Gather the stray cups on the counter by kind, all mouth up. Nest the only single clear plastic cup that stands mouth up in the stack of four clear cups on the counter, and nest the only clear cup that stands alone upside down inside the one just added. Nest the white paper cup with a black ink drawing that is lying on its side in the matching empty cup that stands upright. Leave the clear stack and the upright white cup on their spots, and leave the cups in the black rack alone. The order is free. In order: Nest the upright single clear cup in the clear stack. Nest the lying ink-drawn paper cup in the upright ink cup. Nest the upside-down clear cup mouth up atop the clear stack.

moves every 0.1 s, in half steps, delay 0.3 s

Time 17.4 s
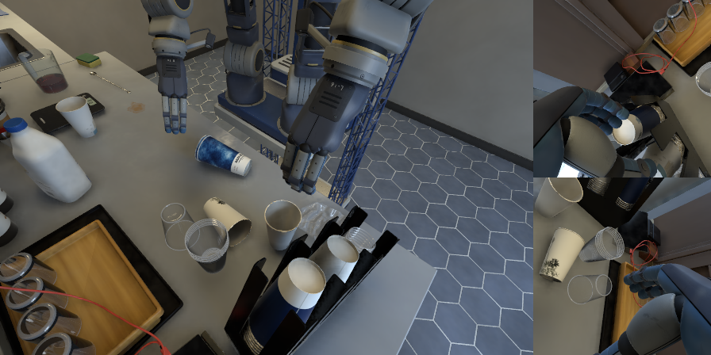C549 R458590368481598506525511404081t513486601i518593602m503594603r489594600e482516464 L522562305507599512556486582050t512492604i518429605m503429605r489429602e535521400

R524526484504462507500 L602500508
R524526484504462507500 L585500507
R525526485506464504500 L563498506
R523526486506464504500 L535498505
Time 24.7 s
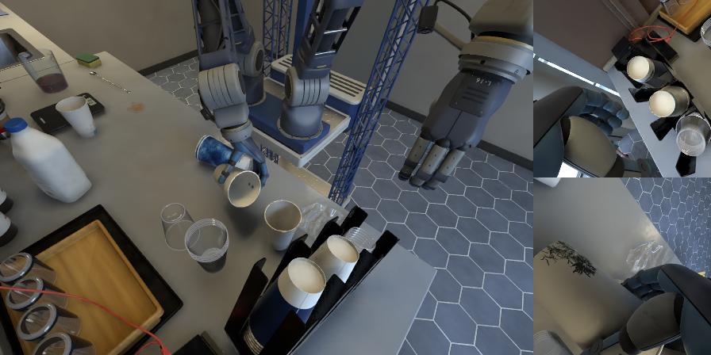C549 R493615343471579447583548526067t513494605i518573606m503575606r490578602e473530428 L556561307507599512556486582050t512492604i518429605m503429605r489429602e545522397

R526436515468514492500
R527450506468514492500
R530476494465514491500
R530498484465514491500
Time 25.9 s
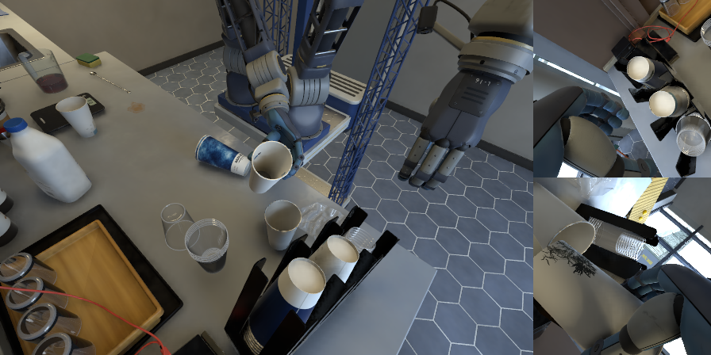C549 R510599336457530415589527464066t512495605i518572606m503574606r490577602e476523441 L556561307507599512556486582050t512492604i518429605m503429605r489429602e545522397

R525514479473512494500
R518508485480508496500
R508504493489504497500
hold
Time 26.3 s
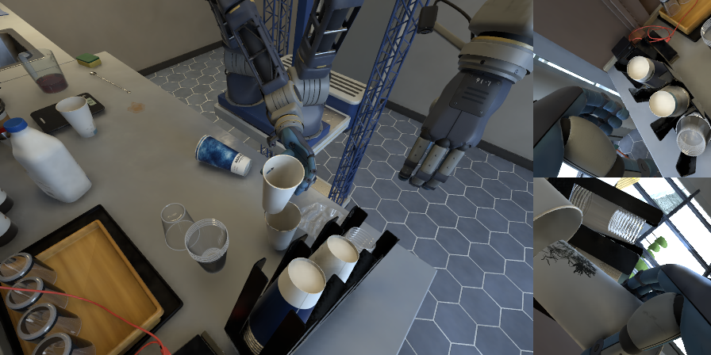C549 R517602330449512415586512450065t512495605i518572606m503574606r490577602e476532424 L556561307507599512556486582050t512492604i518429605m503429605r489429602e545522397

hold
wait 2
R505514503498500494500
R509534503496500489500
R508556504497500491500e495546453
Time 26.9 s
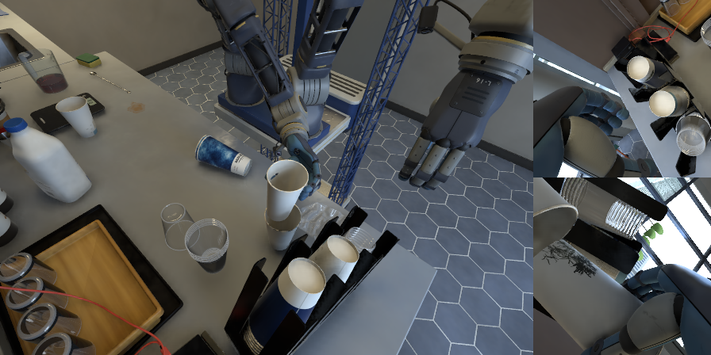C549 R518603328447507416585507447065t512495605i518572606m503573606r490577602e478537418 L556561307507599512556486582050t512492604i518429605m503429605r489429602e545522397

R505568503e495554449
R501562502
R501548502
R501538504
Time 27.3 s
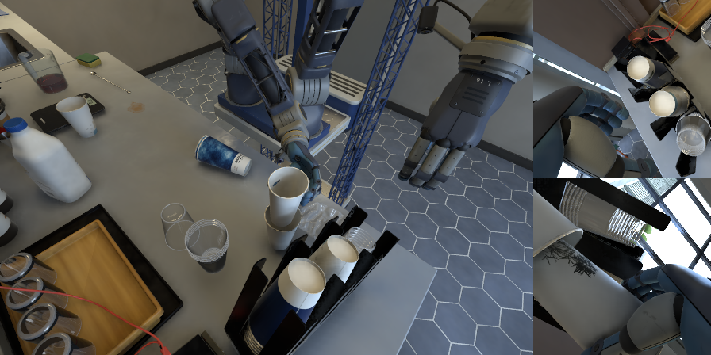C549 R519610328447508415585501447065t512495605i518572606m503573606r490577602e477543412 L556561307507599512556486582050t512492604i518429605m503429605r489429602e545522397

R501532502
R499516503
R501504502
hold
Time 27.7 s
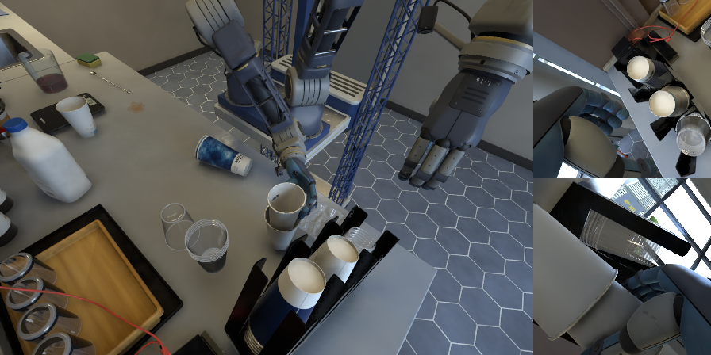C549 R520622328447508415585501447065t512495605i518572606m503573606r490577602e478551405 L556561307507599512556486582050t512492604i518429605m503429605r489429602e545522397

hold
hold
Rt500501500i500499500m500499500
Rt500499500i500501500m500501500r500501500
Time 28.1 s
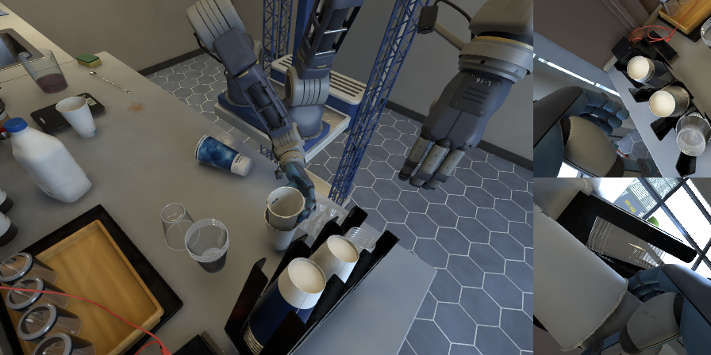C549 R519624328447508415585501447065t512495605i518572606m503573606r490577602e478553403 L556561307507599512556486582050t512492604i518429605m503429605r489429602e545522397

Rt500497499i500504500m500504500r500504500
Rt500495498i500506500m500506500r500506500
Rt500487494i500521496m500520497r500517497
Rt497486493
Rt500491495
Rt501500499
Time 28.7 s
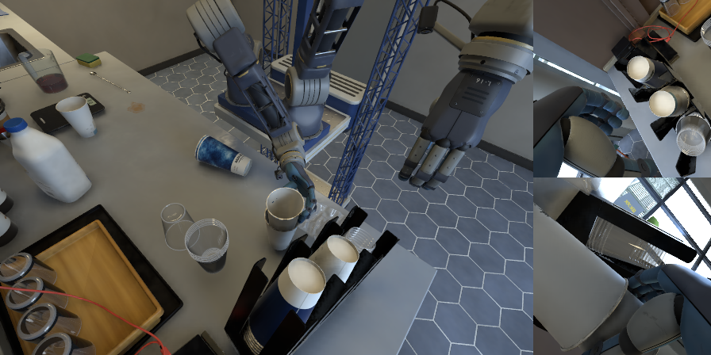C549 R519624328447508415585501447071t513493604i518576606m503577606r490580602e478553403 L556561307507599512556486582050t512492604i518429605m503429605r489429602e545522397

Rt503504502
Rt500504502
hold
Rt501500500
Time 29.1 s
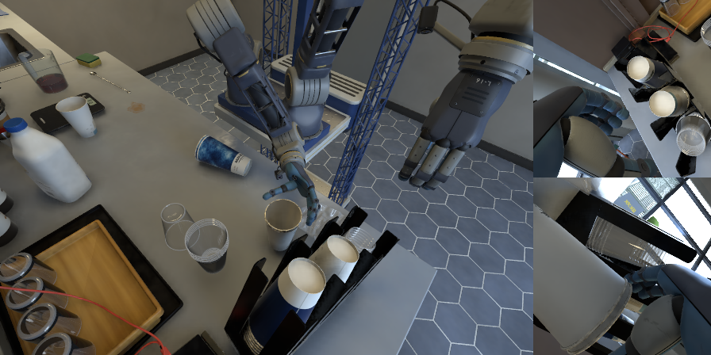C549 R519624328447508415585501447081t512481598i518594602m503594603r490595599e478553403 L556561307507599512556486582050t512492604i518429605m503429605r489429602e545522397

Rt500499500
hold
Rt499500500
hold
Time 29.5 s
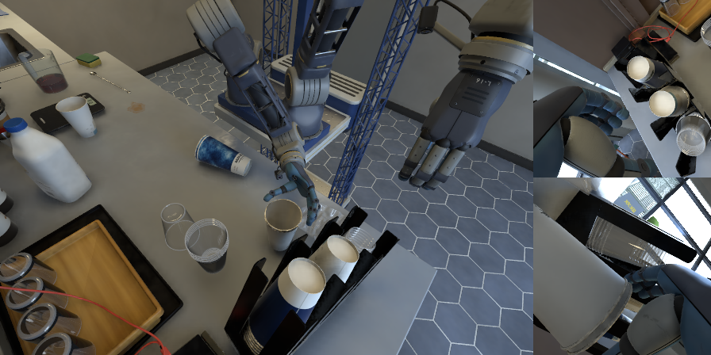C549 R519624328447508415585501447081t513485600i518594602m503595603r490595599e478553403 L556561307507599512556486582050t512492604i518429605m503429605r489429602e545522397

hold
R503474516501500496500t500499499i500501499m500501499r500501500
R503454528503502491500e489462531
R491454528508502480500
R475466519511502471500
R463478508514504468500
R458488501516504467500
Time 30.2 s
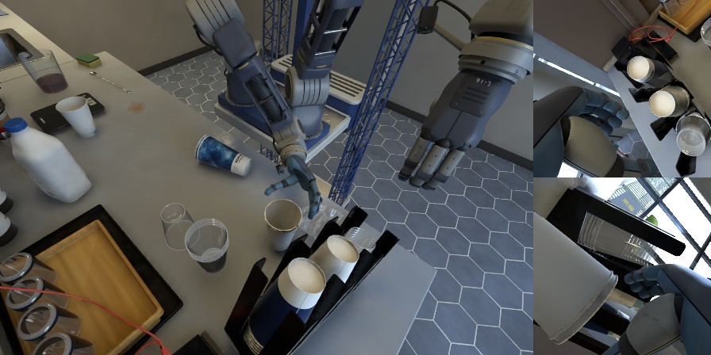C549 R520619331447511416585499447081t513484600i518595601m503595602r490596599e477549407 L556561307507599512556486582050t512492604i518429605m503429605r489429602e545522397

R458492499514502466500
R456494500514502466500e443494525
R455494498514504466500
R455496498514504466500
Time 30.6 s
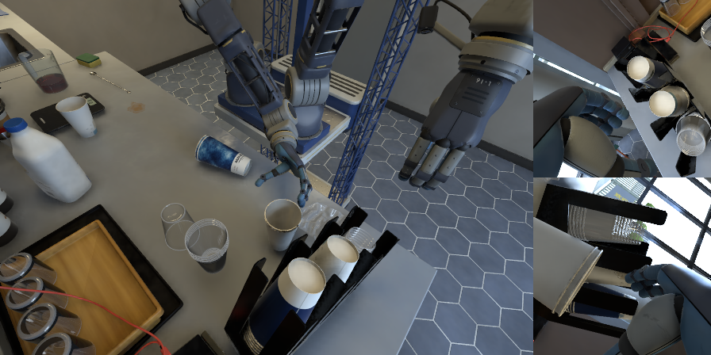C549 R513615333450531419581485444081t513484600i518595601m503595602r490596599e468542415 L556561307507599512556486582050t512492604i518429605m503429605r489429602e545522397

R455496498514502466500
R455494498514502466500
R455494498514502466500e441510530
R455496498516502465500e438516529
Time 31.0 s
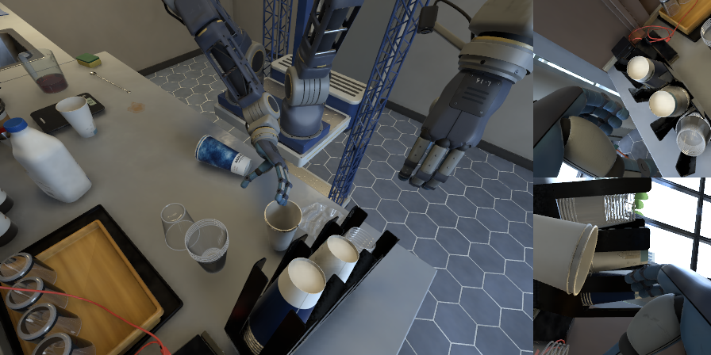C549 R504615333459551425574471440081t513484600i518595601m503595602r490596599e457541421 L556561307507599512556486582050t512492604i518429605m503429605r489429602e545522397

R453496499516504467500e440518529
R455496498514504468500e441522526
R455496498514502466500
R457496498514502466500
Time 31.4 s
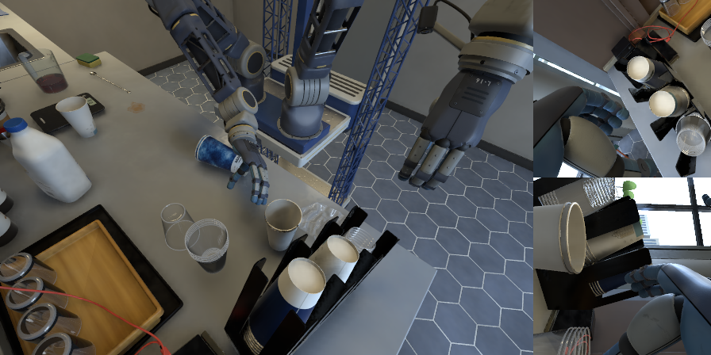C549 R494615332473568432564459435081t513484600i518595601m503595602r490596599e445542427 L556561307507599512556486582050t512492604i518429605m503429605r489429602e545522397

R460496499514504466500
R461498498514504466500
R463498498514502466500
R466498499514502466500
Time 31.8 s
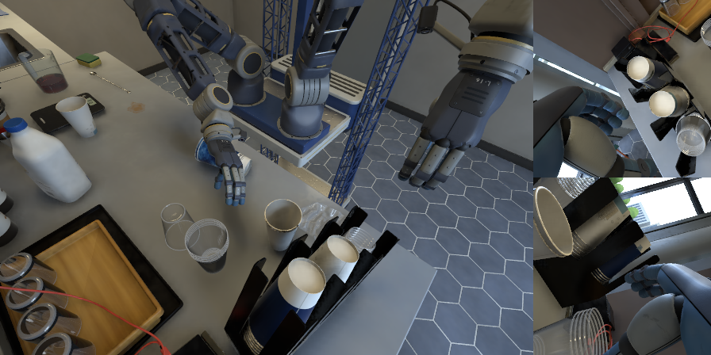C549 R485615332491580440551452428081t513484600i518595601m503595602r490596599e432547433 L556561307507599512556486582050t512492604i518429605m503429605r489429602e545522397

R466498499516502465500
R466498499516502465500
R466498499514504466500
R466498499514504468500
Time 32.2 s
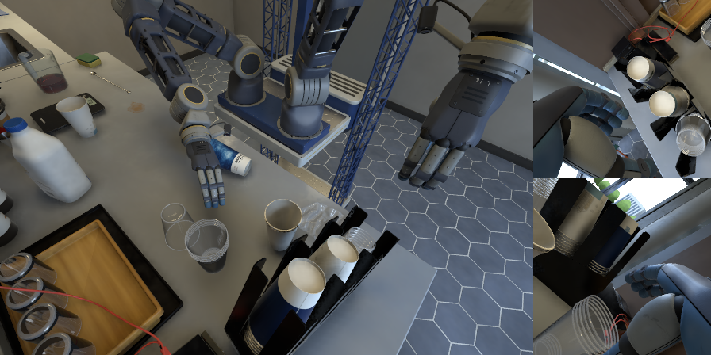C549 R477615331511585449536449422081t513484600i518595601m503595602r490596599e423554438 L556561307507599512556486582050t512492604i518429605m503429605r489429602e545522397

R466500499514504468500
R468500498514502466500
R466502499514502466500
R468504500514504466500
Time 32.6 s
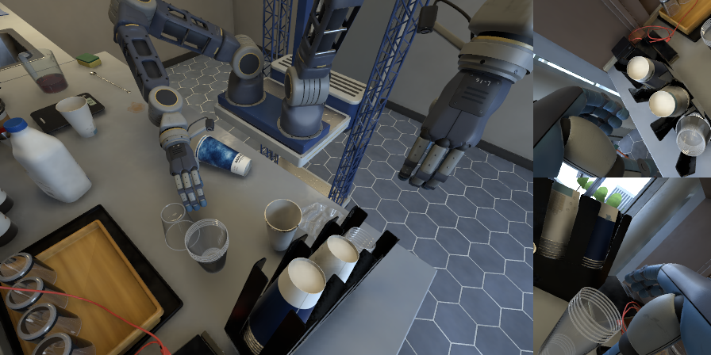C549 R470615331532585458521451416081t513484600i518595601m503595602r490596599e417560441 L556561307507599512556486582050t512492604i518429605m503429605r489429602e545522397

R472508499514504466500
R474512498516502465500
R478518499516502467500
R481522500514504468500
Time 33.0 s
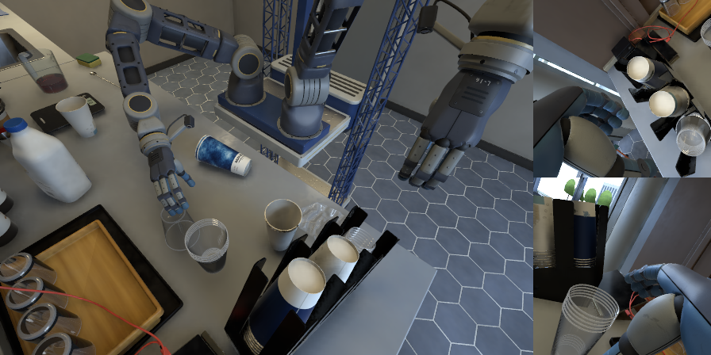C549 R464616331552578466507456410081t513484600i518595601m503595602r490596599e412567443 L556561307507599512556486582050t512492604i518429605m503429605r489429602e545522397

R484524501514504466500
R484524501514504466500
R483524499514502466500
R481524500514502466500e493534492
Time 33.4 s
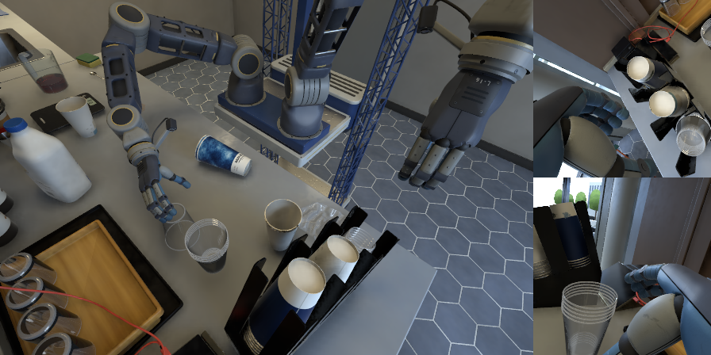C549 R459619330570566473495467406081t513484600i518595601m503595602r490596599e409574442 L556561307507599512556486582050t512492604i518429605m503429605r489429602e545522397

R484524501514504468500
R485524501514504468500
R485524501514502468500
R485524501514502468500
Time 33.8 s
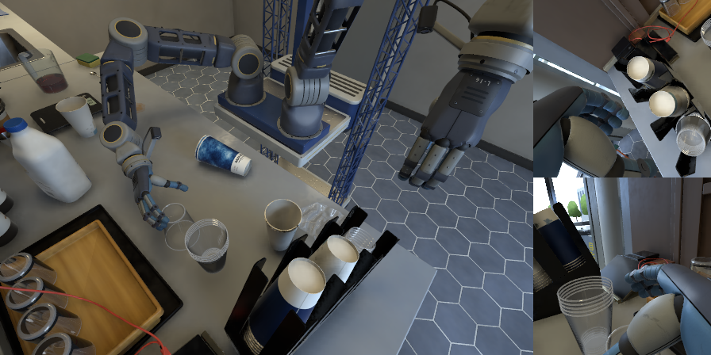C549 R456624330585548478486479403081t513484600i518595601m503595602r490596599e407582441 L556561307507599512556486582050t512492604i518429605m503429605r489429602e545522397

R487520500512502473500
R492514501508502480500
hold
hold
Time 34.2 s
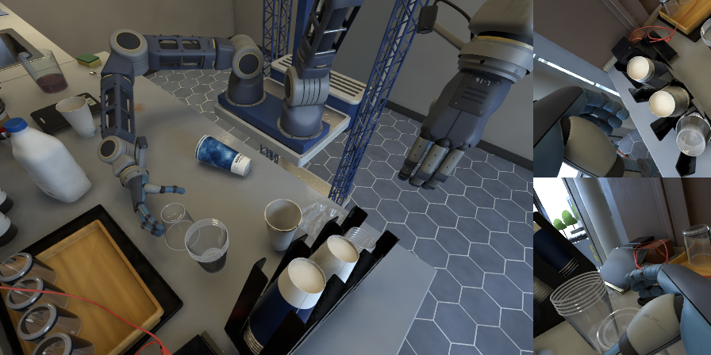C549 R452629330594528480481494402081t513484600i518595601m503595602r490596599e406590440 L556561307507599512556486582050t512492604i518429605m503429605r489429602e545522397

R501498502500500500500
hold
R501502502
R501524502
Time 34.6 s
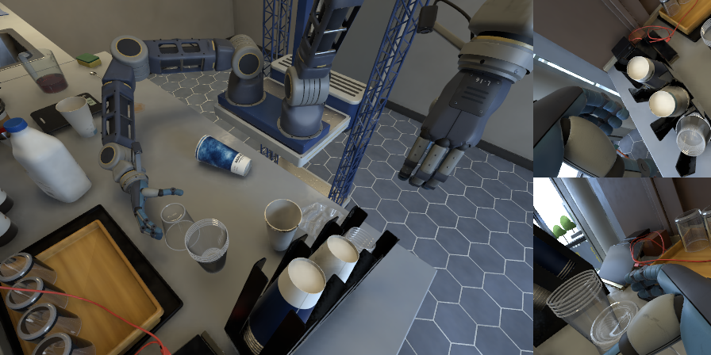C549 R451631330596520480479500402081t513484600i518595601m503595602r490596599e405593440 L556561307507599512556486582050t512492604i518429605m503429605r489429602e545522397

R501548502
R502562499
R502564499
R501556502
R501540502
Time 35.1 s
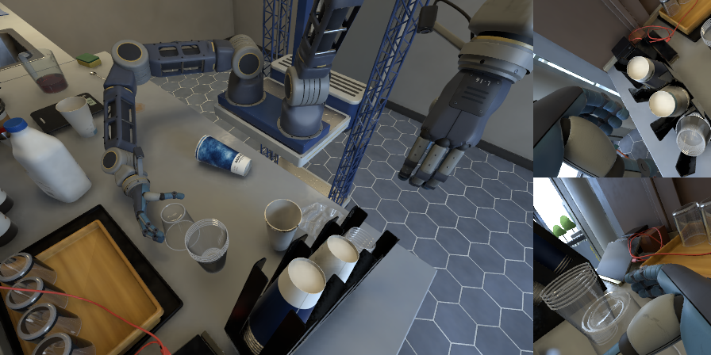C549 R451637330596520480479500402081t513484600i518595601m503595602r490596599e405597439 L556561307507599512556486582050t512492604i518429605m503429605r489429602e545522397

R501520502
hold
R501498502
hold
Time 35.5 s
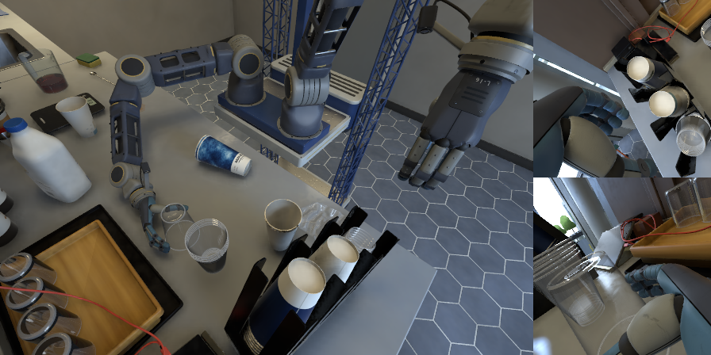C549 R451649330596520480479500402081t513484600i518595601m503595602r490596599e406606437 L556561307507599512556486582050t512492604i518429605m503429605r489429602e545522397

hold
hold
hold
R503496501
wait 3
Rt500510505i500490505m500489504r500487503
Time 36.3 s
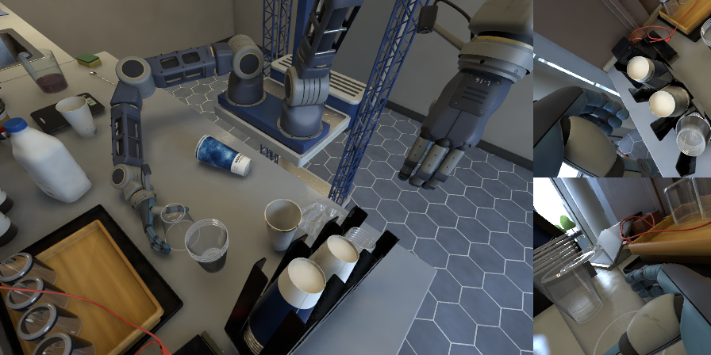C549 R451650330596520480479500402081t513484600i518595601m503595602r490596599e406607437 L556561307507599512556486582050t512492604i518429605m503429605r489429602e545522397

Ri500489505
Rt500510504i500488504m500490503
Rt500510501i500490501m500488500r500487500
Ri500488500m500488500r500488500
Rt500494498i500490500m500488500r500501500
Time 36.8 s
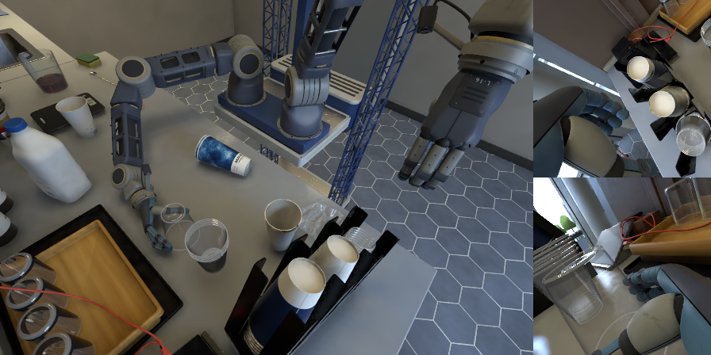C549 R451650330596520480479500402081t512489603i518589604m503588605r490586602e406607437 L556561307507599512556486582050t512492604i518429605m503429605r489429602e545522397

Rt499505501i500502500m501500500r500499500
Rt499512502i500502500m500502500r500499500
Rt500519503i500500501m500502500r500498500
Rt500514502m500498500
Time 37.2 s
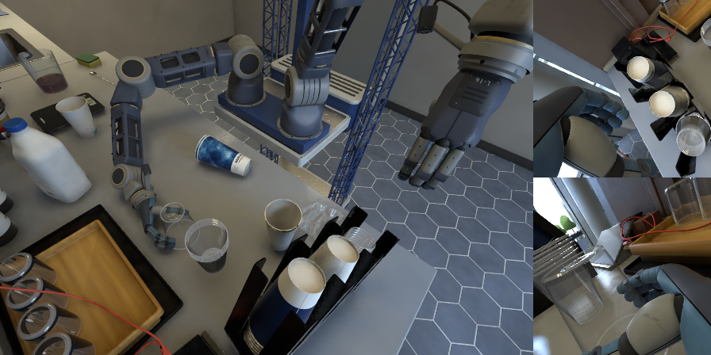C549 R451649330596520480479500402071t513492603i518576605m503577605r489579602e406607437 L556561307507599512556486582050t512492604i518429605m503429605r489429602e545522397

Ri500495500m500495500r500496501
Rt499510501r500496501
hold
hold
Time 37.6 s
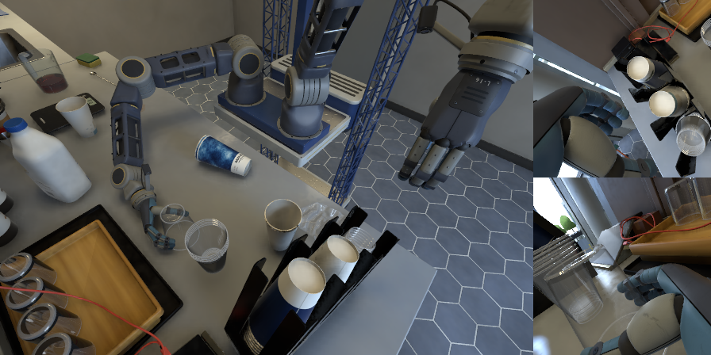C549 R451649330596520480479500402070t513497605i518579606m503580605r489582602e406607437 L556561307507599512556486582050t512492604i518429605m503429605r489429602e545522397

R501484502502500499500
R501458502504500499500
R502434506508500491500
R504420511513500483500t500510501i499496501m500496500
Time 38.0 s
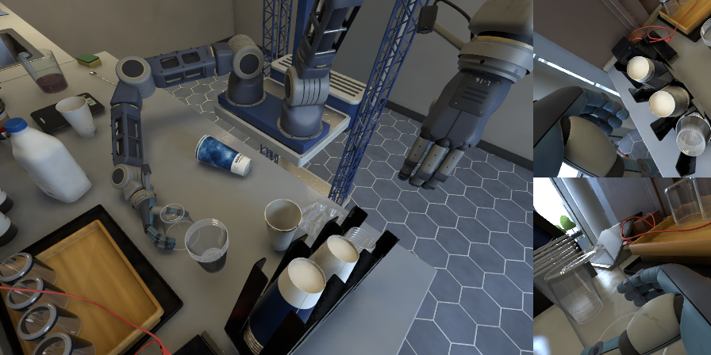C549 R451650330596520480479500402069t513497605i518577605m503579605r489581602e406607437 L556561307507599512556486582050t512492604i518429605m503429605r489429602e545522397

R508418516520500477500
R508426518523500473500
R508434518524500471500i500495500
R508438518524498471500
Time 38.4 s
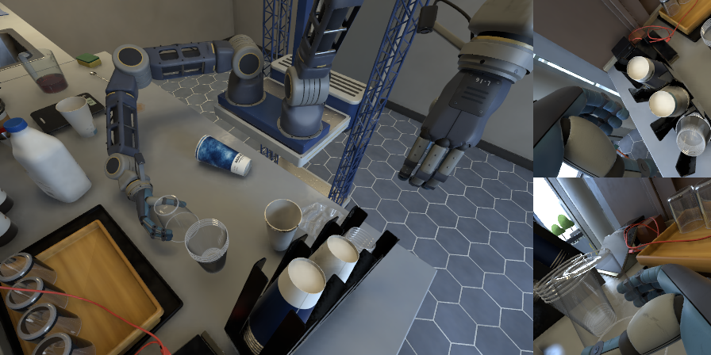C549 R452637331597515481480507402067t513498605i518577606m503579605r489580602e405596439 L556561307507599512556486582050t512492604i518429605m503429605r489429602e545522397

R511438520524498471500
R511436520524500471500
R509436520524500471500
R509438520524498471500
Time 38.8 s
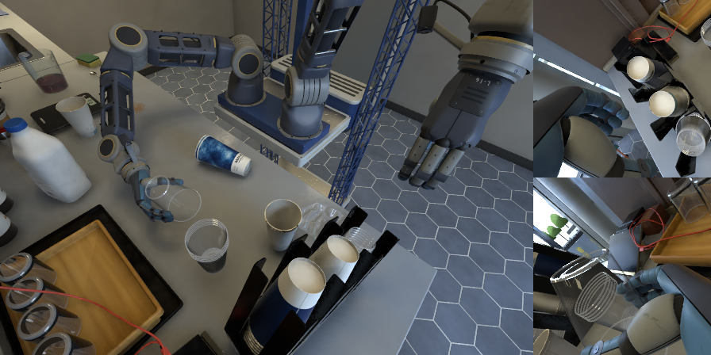C549 R454622334598498482484528405067t513498605i517576606m503578605r489580603e407584441 L556561307507599512556486582050t512492604i518429605m503429605r489429602e545522397

R510438518524498471500
R510440518524498471500
R510448516524500471500
R511462509524500471500
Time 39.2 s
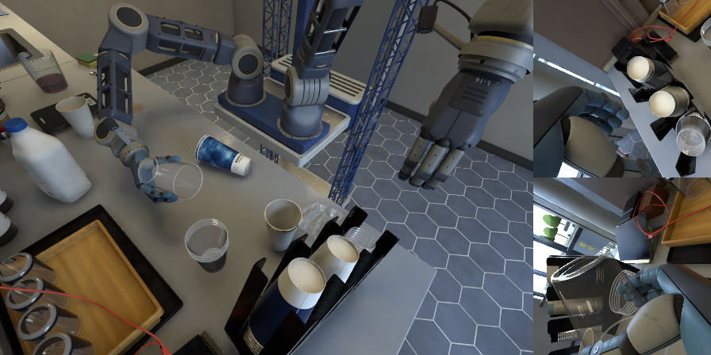C549 R455608338596479481493548412067t513498605i517576606m503578605r489580603e409573444 L556561307507599512556486582050t512492604i518429605m503429605r489429602e545522397

R511476503522498472500
R513492496522498472500
R511502490524500471500
R513506487524500471500
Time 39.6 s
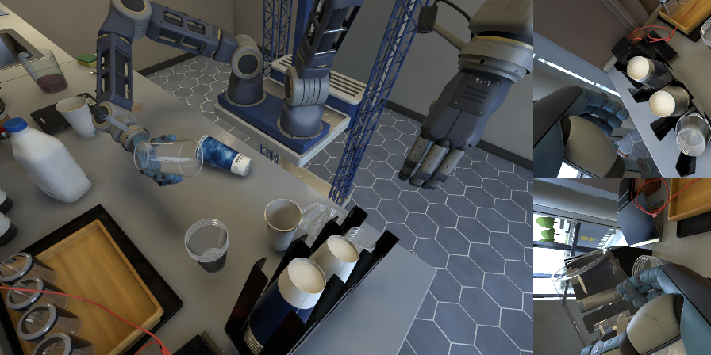C549 R457597341589463475505563423067t513498605i517576606m503578605r489580603e412565447 L556561307507599512556486582050t512492604i518429605m503429605r489429602e545522397

R513506489524498471500
R513504489524498471500
R511504490525500473500
R513506489525500473500
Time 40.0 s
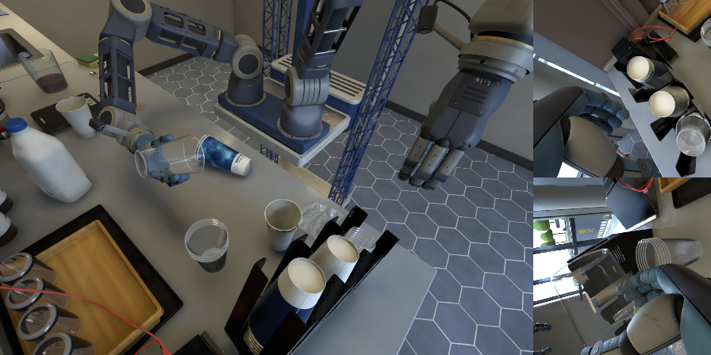C549 R459596338580449468521573435067t513498605i517576606m503578605r489580603e412566444 L556561307507599512556486582050t512492604i518429605m503429605r489429602e545522397

R513506489524500471500
R513504489524500471500
R513504489524500471500
R513504489524500471500
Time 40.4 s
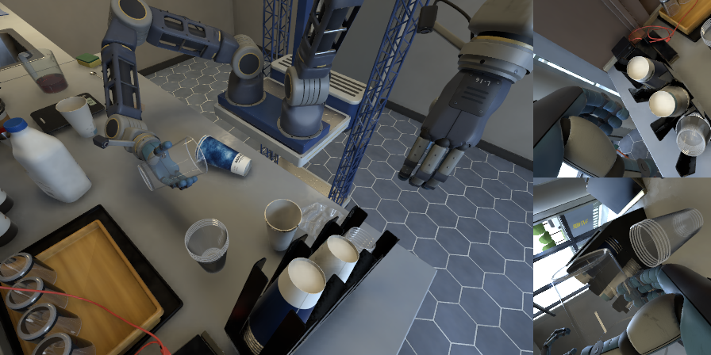C549 R461597335568439459538577449067t513498605i517576606m503578605r489580603e413567441 L556561307507599512556486582050t512492604i518429605m503429605r489429602e545522397

R513504487524498471500
R516504484524498471500
R518504484524500471500
R516504484525500473500
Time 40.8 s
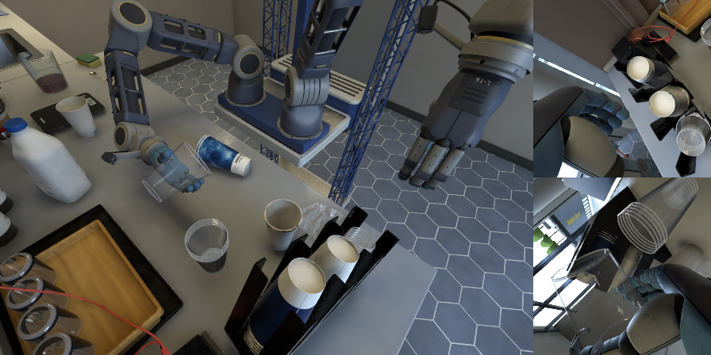C549 R464599332553434447555575463067t513498605i517576606m503578605r489580603e413570438 L556561307507599512556486582050t512492604i518429605m503429605r489429602e545522397

R516504484525500473500
R518504484524500471500
R516504484524498471500
R516504484524498471500
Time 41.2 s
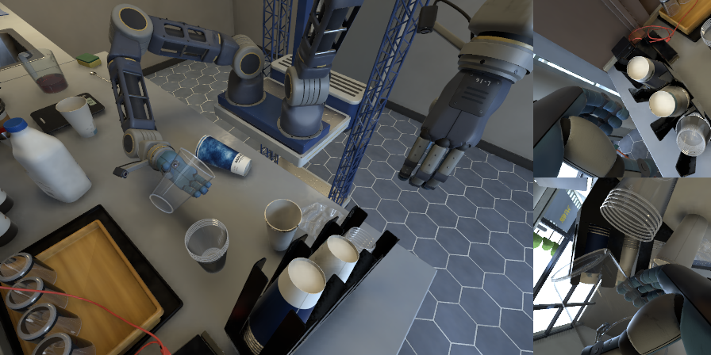C549 R466600328539435435571566476067t513498605i517576606m503578605r489580603e414572435 L556561307507599512556486582050t512492604i518429605m503429605r489429602e545522397

R518504484524500471500
R518504484522500472500
R515502482524500471500
R515502482525500473500
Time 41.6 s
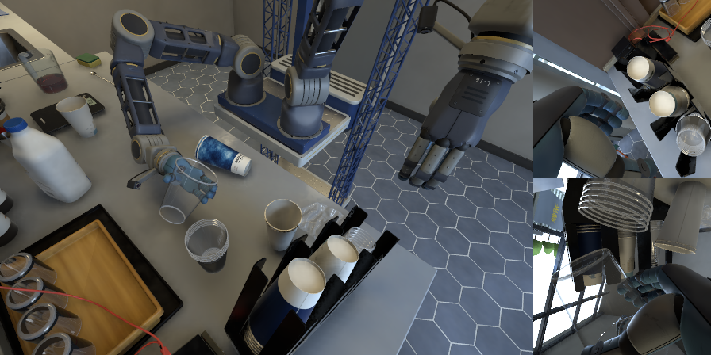C549 R469601323526440424585552488067t513498605i517576606m503578605r489580603e415574431 L556561307507599512556486582050t512492604i518429605m503429605r489429602e545522397

R516502484525498473500
R516502484524498471500
R516502484524500471500
R516502484522500472500t499509501i501496501
